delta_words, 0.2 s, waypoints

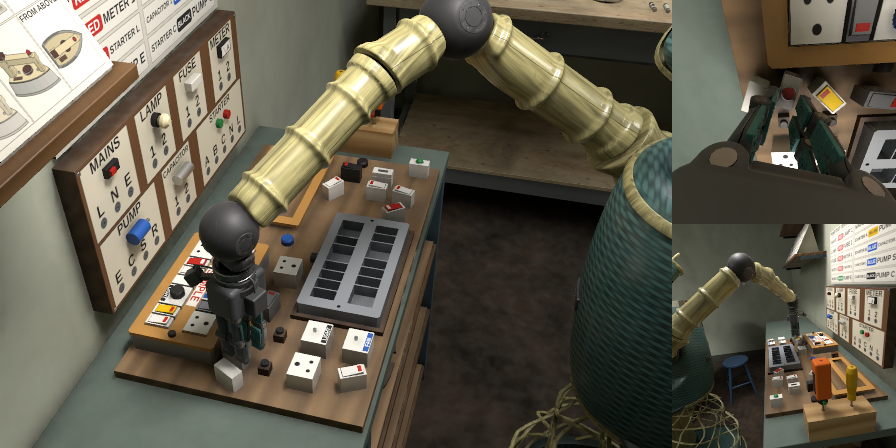R -159 888 824, 0 100 -1, 58 0 82, 26. Camera 965, 0 62 79, 100 1 0

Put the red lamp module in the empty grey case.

R down 12 near 1 tipaway 0
